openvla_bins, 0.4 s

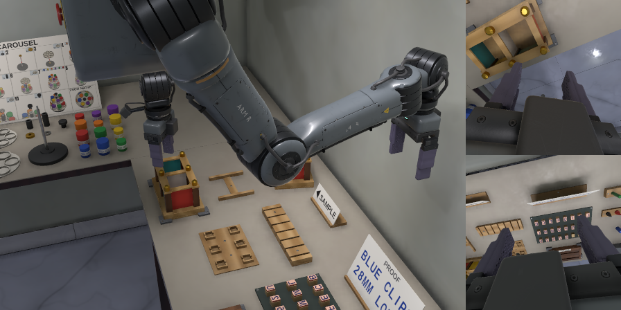R 370 10 1201, 3 84 54, 29 51 -81, 94. L -188 1 1546, 3 84 54, -31 52 -79, 60. Base. Camera 1035, -3 -84 -54

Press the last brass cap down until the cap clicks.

done
